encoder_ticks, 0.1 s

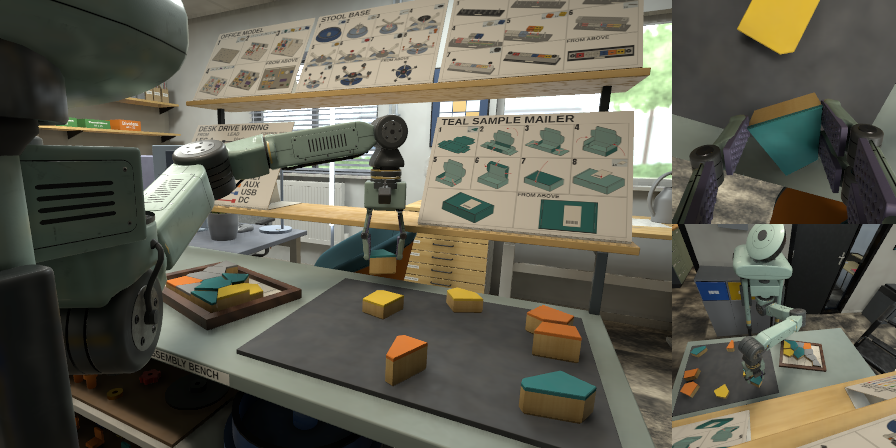R joints -31 112 82 82 69 100 107, 763 -122 109, 1 0 -100, -33 95 0, 54. Torso joints 581. Base. Camera 11 -396 310, 87 45 -18, 46 -89 1
1690,3321,2982,2981,2836,3186,3266,54,581,0,0,2048

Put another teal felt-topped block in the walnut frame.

1595,3330,2964,3035,2816,3184,3265,45,582,0,0,2048
